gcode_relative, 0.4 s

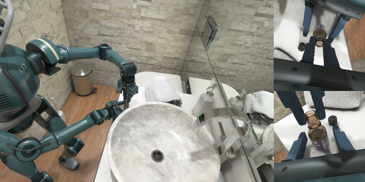R 451 357 890, 28 92 -26, 95 -30 -1, 55. L 449 355 943, 1 0 -100, -97 22 -1, 17. Camera 749 -205 1608, -29 67 -68, 87 48 9

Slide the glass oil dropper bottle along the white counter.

T1 G91 G1 X-3.6 Y-8.6 Z2.8
T2 G91 G1 X-0.8 Y5.5 Z5.3 A0.0 B0.0 C0.0 S0.2
